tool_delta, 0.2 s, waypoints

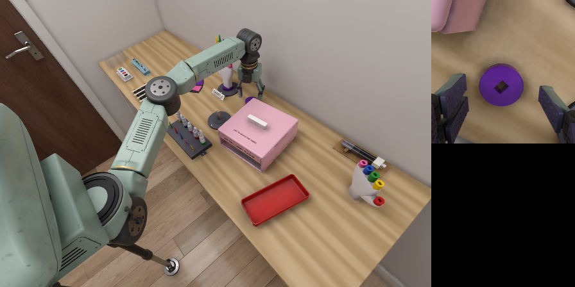R 52 668 759, 0 100 0, -93 0 36, 76. Base. Camera 1495, -12 79 60, 99 15 0

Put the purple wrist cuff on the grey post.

R498495520500500500500 B500500500
